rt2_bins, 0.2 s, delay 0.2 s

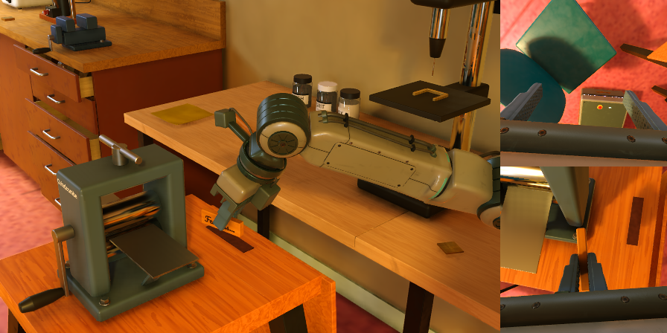R 546 -480 990, 44 -23 -87, -47 -88 0, 10. L 724 239 1031, 0 0 -100, 0 -100 0, 110. Camera 389 322 1453, 13 -90 -41, -99 -15 0

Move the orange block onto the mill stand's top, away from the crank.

0 115 114 101 128 128 112 255 128 128 128 128 128 128 0
